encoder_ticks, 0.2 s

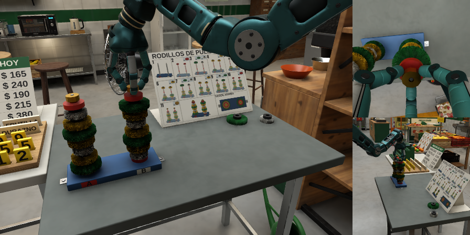R joints -4 42 77 14 -82 162, 644 62 248, 0 0 -100, -91 -42 0, 29, tips 0 -23 152, 20 11 152, -20 12 152. Torso joints 834. Base. Camera 150 472 452, 58 -69 -42, -77 -64 -2
2008,2531,2926,2204,1117,3887,29,0,-23,152,20,11,152,-20,12,152,834,0,0,2048

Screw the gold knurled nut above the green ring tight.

2041,2569,2844,2388,1045,3595,33,0,-25,151,21,12,151,-22,12,152,834,0,0,2048
